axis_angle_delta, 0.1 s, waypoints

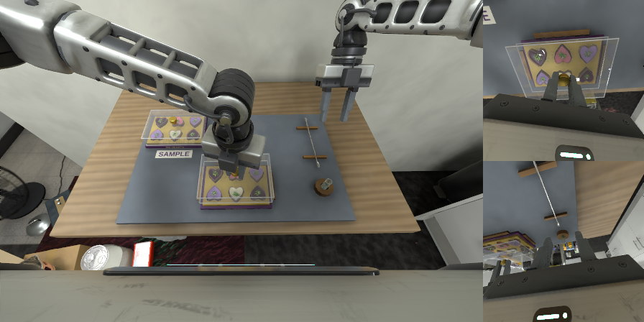R 459 -238 135, -50 -1 -86, 1 -100 0, 44. L 318 14 99, 0 0 -100, -28 -96 0, 19. Base. Head 0 58. Camera 109 0 481, 53 0 -85, 0 -100 0

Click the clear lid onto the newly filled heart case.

right position: 0.0 0.0 0.1; rotation: -0.18 -0.42 -0.89 0.6
left position: 0.1 0.1 0.1; rotation: -0.09 0.36 -0.93 0.5; gripper: 0.0
base: 0.0 0.0 0.0
head: -0.7 -0.4
